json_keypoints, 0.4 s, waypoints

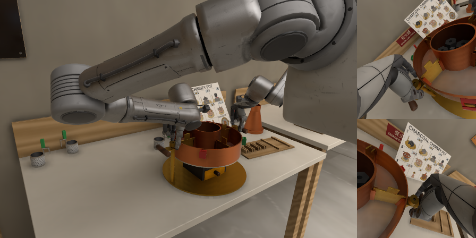R 540 -237 172, 0 0 -100, 95 -30 0, 22, tips 14 24 134, 17 79 135, 7 47 79, -11 44 69. L 541 95 174, 0 -1 -100, -96 28 0, 24, tips 14 -24 134, 16 -82 135, 7 -47 79, -11 -44 70. Base. Camera -161 586 577, 76 -55 -34, -57 -82 3
{"right": {"points": [540.5, -236.8, 292.0, 519.7, -230.9, 172.1, 560.2, -243.7, 172.0], "thumb": [14.3, 24.3, 134.0], "index": [16.7, 79.3, 135.3], "middle": [6.6, 46.5, 78.8], "ring": [-11.1, 44.1, 69.5]}, "left": {"points": [540.7, 96.6, 293.6, 519.4, 101.6, 173.5, 562.1, 89.1, 173.7], "thumb": [14.2, -23.8, 133.9], "index": [16.2, -82.4, 135.5], "middle": [7.1, -46.6, 78.8], "ring": [-10.6, -43.8, 69.8]}, "base": [0.0, 0.0, 0.000]}

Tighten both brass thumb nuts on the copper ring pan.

{"right": {"points": [542.5, -234.1, 293.1, 524.5, -229.0, 173.2, 559.3, -240.0, 173.1], "thumb": [14.3, 30.3, 133.0], "index": [16.7, 72.6, 134.2], "middle": [6.4, 46.8, 78.6], "ring": [-11.1, 43.1, 70.2]}, "left": {"points": [542.8, 98.4, 293.9, 523.4, 102.9, 173.8, 562.3, 91.2, 174.0], "thumb": [14.3, -26.6, 133.9], "index": [16.1, -76.7, 134.7], "middle": [7.1, -46.8, 79.2], "ring": [-10.5, -43.1, 71.3]}}
